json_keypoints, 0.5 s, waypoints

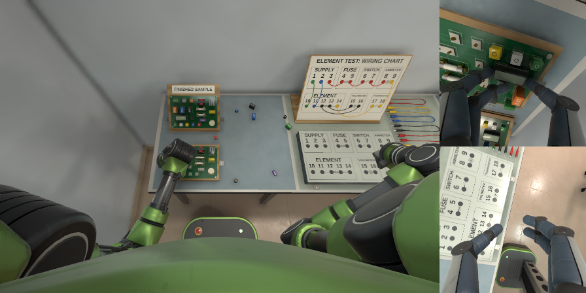R 299 -551 205, -5 -42 -90, -94 -29 19, 34, tips 0 -26 145, 12 25 146, -12 25 146. L 402 192 -4, 22 -2 -98, -17 98 -6, 38, tips 0 30 143, 12 -40 146, -12 -11 141. Base. Head 0 65. Camera 93 -1 850, 42 0 -91, 0 -100 0
{"right": {"points": [305.7, -500.1, 313.9, 324.3, -543.1, 200.2, 274.0, -558.9, 210.7], "thumb": [0.0, -25.7, 144.9], "index": [11.5, 25.2, 146.5], "middle": [-11.5, 25.0, 146.5]}, "left": {"points": [376.1, 195.4, 113.2, 397.0, 221.0, -5.8, 406.9, 163.7, -2.1], "thumb": [0.0, 29.7, 143.3], "index": [11.5, -40.0, 146.4], "middle": [-11.5, -11.4, 141.0]}, "base": [0.0, 0.0, 0.000], "head": [-0.002, 1.135]}

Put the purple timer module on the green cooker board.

{"right": {"points": [305.4, -499.9, 314.0, 324.1, -542.9, 200.3, 273.7, -558.7, 210.8], "thumb": [0.0, -26.7, 145.0], "index": [11.5, 24.9, 146.5], "middle": [-11.5, 25.2, 146.5]}, "left": {"points": [375.0, 183.1, 148.4, 395.1, 218.7, 28.4, 406.7, 138.2, 34.2], "thumb": [0.0, 39.3, 145.5], "index": [11.5, -40.0, 146.5], "middle": [-11.5, -37.5, 146.4]}, "base": [0.0, 0.2, 0.000]}
